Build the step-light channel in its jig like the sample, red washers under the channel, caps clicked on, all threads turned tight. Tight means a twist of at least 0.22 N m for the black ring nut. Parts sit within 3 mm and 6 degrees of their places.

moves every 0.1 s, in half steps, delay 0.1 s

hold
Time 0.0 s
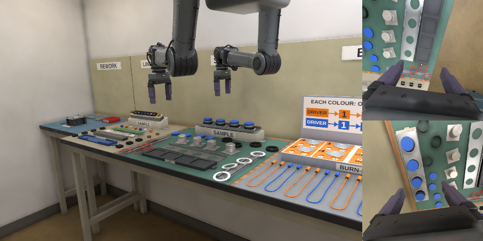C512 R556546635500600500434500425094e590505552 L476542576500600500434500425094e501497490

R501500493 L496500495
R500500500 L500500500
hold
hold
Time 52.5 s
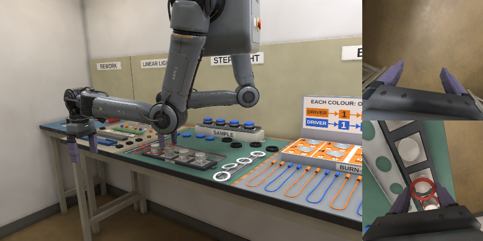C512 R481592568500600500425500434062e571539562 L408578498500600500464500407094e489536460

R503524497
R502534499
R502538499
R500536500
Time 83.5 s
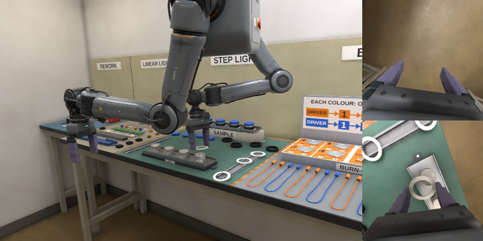C512 R513591547504599487414496449064e601527554 L408578498500600500464500407094e489536460

R399500573510556502500
R400500572507554501500
R401500574508554499500
R401500569508554499500
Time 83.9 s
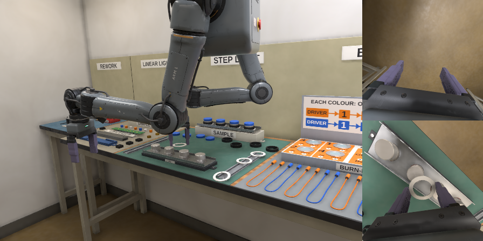C512 R491591563499600493401498489064e581536557 L408578498500600500464500407094e489536460

R404500570508552499500
R412498564505548498500
R434500549505538498500
R459502531504524498500
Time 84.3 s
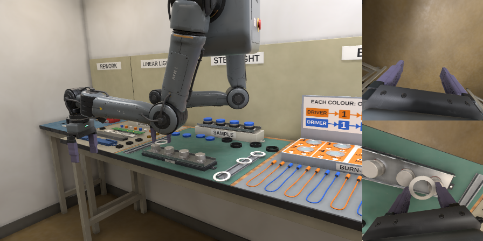C512 R470591579500600498404500528064e558540565 L408578498500600500464500407094e489536460

R484506514502510499500
R497506503
R500506500
R500504500
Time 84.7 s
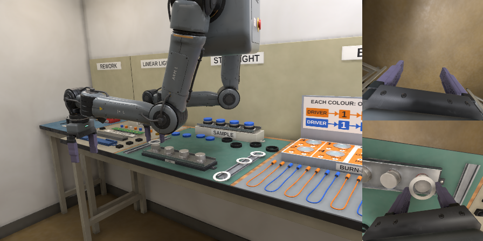C512 R465592583501600500408500539064e552540567 L408578498500600500464500407094e489536460

hold
hold
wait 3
R499506498
R499512498
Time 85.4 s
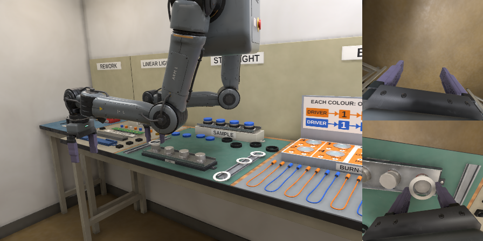C512 R465592583500600500408500539064e552540567 L408578498500600500464500407094e489536460

R501522497
R502532499
R500536500
R500534500
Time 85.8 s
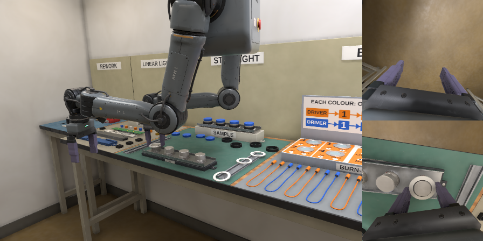C512 R465597583501600500408500539064e551540565 L408578498500600500464500407094e489536460

R500524500
R500512500501500502517
R500506500
hold
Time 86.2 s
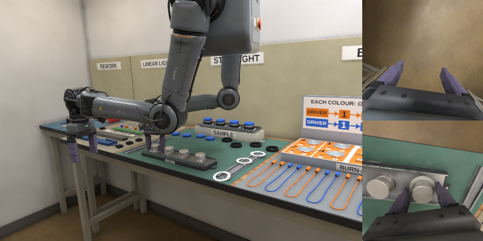C512 R465602582500600500408500539064e551540562 L408578498500600500464500407094e489536460

hold
hold
hold
hold
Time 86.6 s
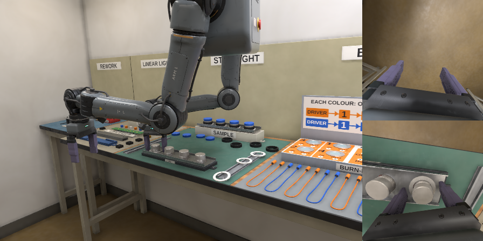C512 R465603582500600500408500539081e551540562 L408578498500600500464500407094e489536460

hold
R500490500
R500478500
R501460502
R500446500
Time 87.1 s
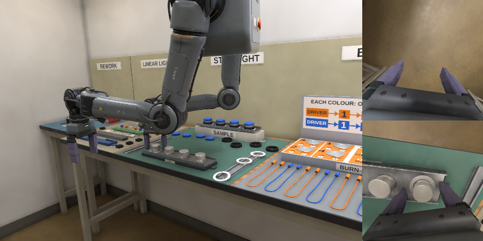C512 R465600582500600500408500539081e551540563 L408578498500600500464500407094e489536460

R500454500
R500472500
R500488500
hold
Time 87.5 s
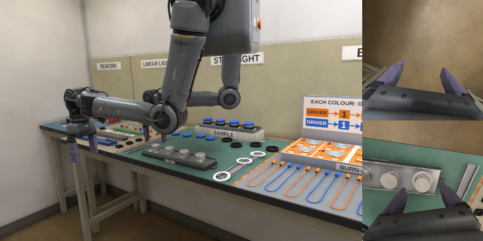C512 R465591583500600500408500539081e552540568 L408578498500600500464500407094e489536460

hold
hold
B498505496
B494513488
B490523480
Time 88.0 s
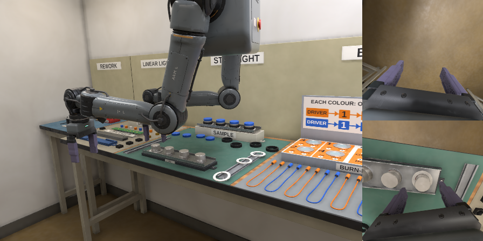C512 R465590583500600501408500539081e552540567 L408578498500600500464500407094e489536459

B487532473
B484540466
B482547460
B480553455
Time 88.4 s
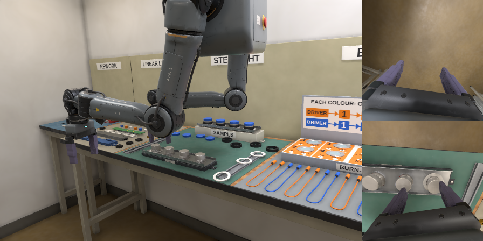C512 R472591574500600500411500546081e558540552 L409578495500600500457500410094e486536450

B478557451
B477560449
B476562448
B476562447
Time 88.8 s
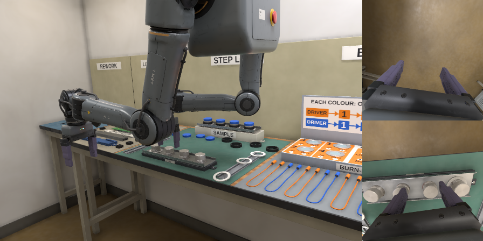C512 R483591557500600500419500559081e565540522 L409578488500600500444500417094e478536432

B477561448
B478558450
B480554454
B482548459
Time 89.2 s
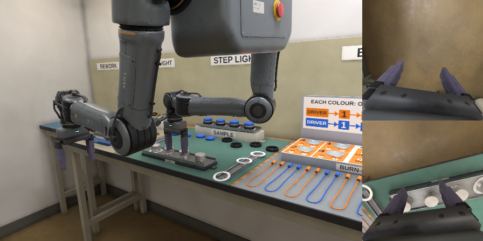C512 R492591536500600500430500571081e567540490 L407578480500600500431500427094e467536414

B484541465
B486533471
B490525478
B494516486
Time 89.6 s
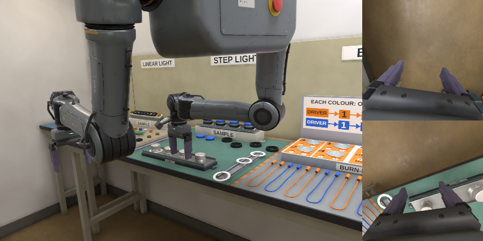C512 R496591522500600500438500579081e565540467 L405578475500600500424500436094e458536403

hold
hold
hold
hold
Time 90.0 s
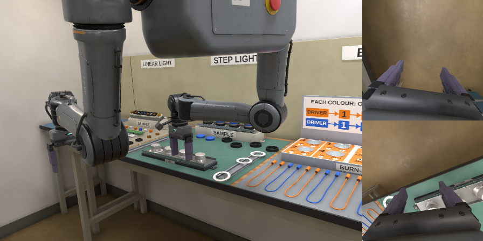C512 R496591519500600500440500580081e564540462 L405578475500600500422500437094e455536401

hold
R499500498
hold
hold
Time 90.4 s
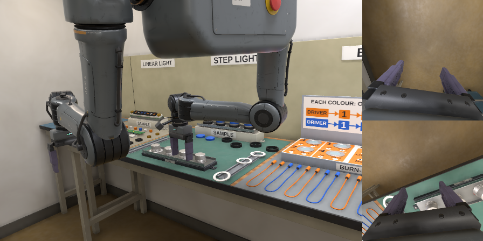C512 R496591519500600500440500580081e565540462 L405578475500600500422500437094e456536401

hold
R507504497500498500500
R518510490501492497500
R544514476501482493500
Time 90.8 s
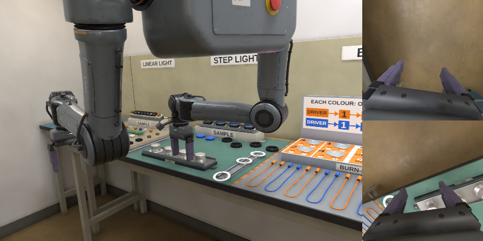C512 R498591518500600500439500579081e565540462 L405578475500600500422500437094e456536401

R571514462503472488500
R592514451506466484500
R602514444506460484500
R598512449507460486500
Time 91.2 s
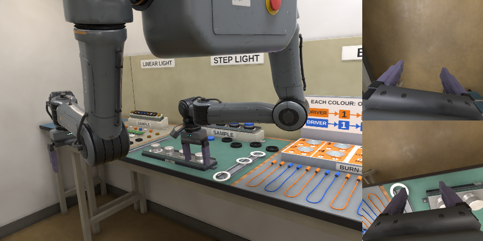C512 R514594509509599505423504564081e580539459 L405578475500600500422500437094e456536401

R583510455506466489500
R557506471505478491500
R530504485502488495500
R510506493
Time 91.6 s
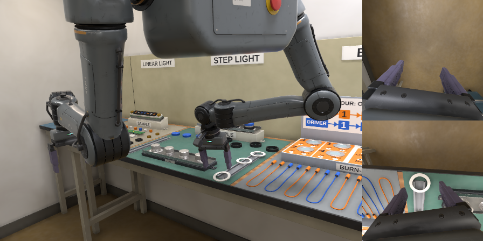C512 R530596501515598512411508545081e601532458 L405578475500600500422500437094e456536401

R502508499
R500506500
hold
R500502500
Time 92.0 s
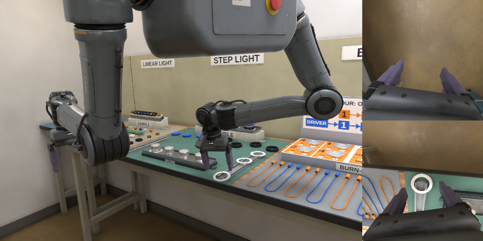C512 R531597500516598512411509544081e603531457 L405578475500600500422500437094e456536401

hold
hold
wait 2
R502500499503506501500
R501500497503512503500
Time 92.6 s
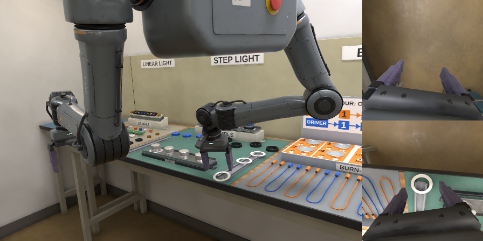C512 R531598500516598512411509544081e602531457 L405578475500600500422500437094e456536401

R504506498503516503500
R505514498503516503500
R506528499501510502500
R506538504501504502500
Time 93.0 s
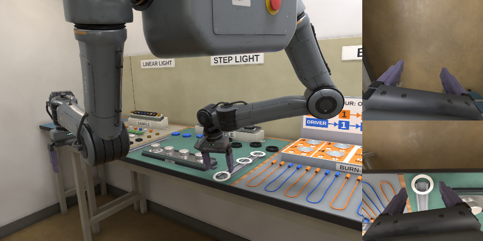C512 R531599500515598513416506554081e603531457 L405578475500600500422500437094e456536401

R504534505
R503522503
R501510502
hold
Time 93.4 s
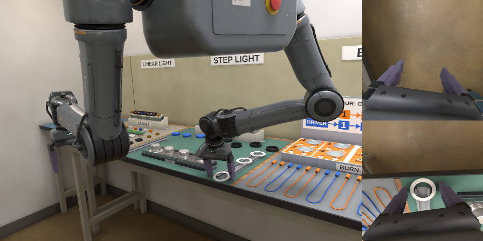C512 R532606501515598513417505555081e601532453 L405578475500600500422500437094e456536401

R500500500
R500500500500500500479
hold
R501502502
hold
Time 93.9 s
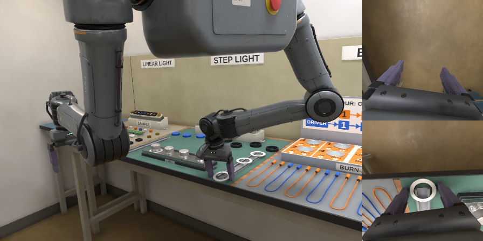C512 R532606501515598513417505555068e601532453 L405578475500600500422500437094e456536401

R500500500
hold
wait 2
R500490500
R499474503
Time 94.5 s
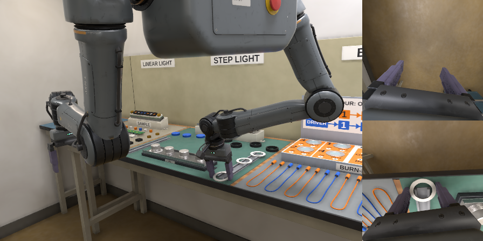C512 R532606501515598513417505555065e601532453 L405578475500600500422500437094e456536401

R489450516
R473432534498500501500
R453440558495500504500
R437460576493500505500
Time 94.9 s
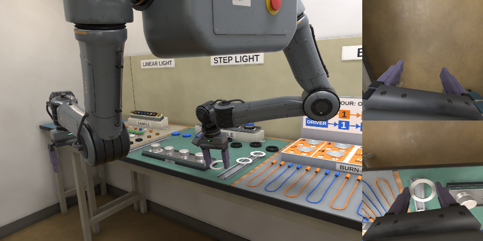C512 R529595506514598512417505555065e601532457 L405578475500600500422500437094e456536401

R428480586495500504500
R427494593496500506500
R429500592496500506500
R427500588496500506500
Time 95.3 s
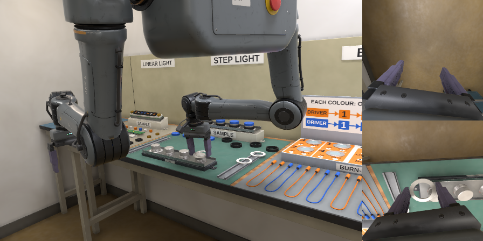C512 R513591525510599508417504555065e580538463 L405578475500600500422500437094e456536401

R428500590496500506500
R429500592494500507500
R429500592496500506500
R428498590496500506500
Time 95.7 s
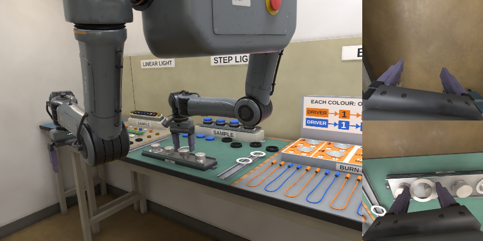C512 R497591546505600503417502555065e556538474 L405578475500600500422500437094e456536401

R431498587496500506500
R439500579498500505500
R455502557500500504500
R475502533499500503500
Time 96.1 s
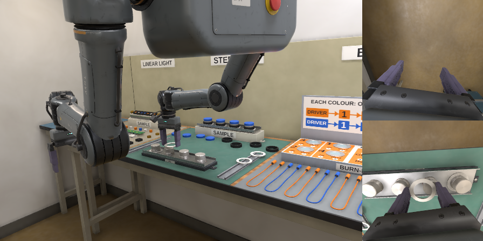C512 R483591564501600500417501555065e536528490 L405578475500600500422500437094e456536401

R491506515
R500508504
R503508501
R502506499
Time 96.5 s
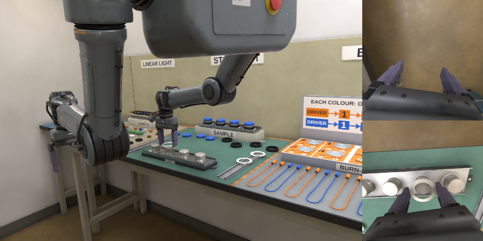C512 R481592567501600500416501555065e532524494 L405578475500600500422500437094e456536401

R500502500
hold
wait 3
R500504500
R500510500
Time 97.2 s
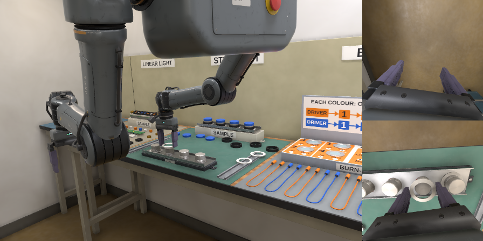C512 R481593567501600500417501555065e532524494 L405578475500600500422500437094e456536401

R500520500
R498530501
R498534501
R500532500
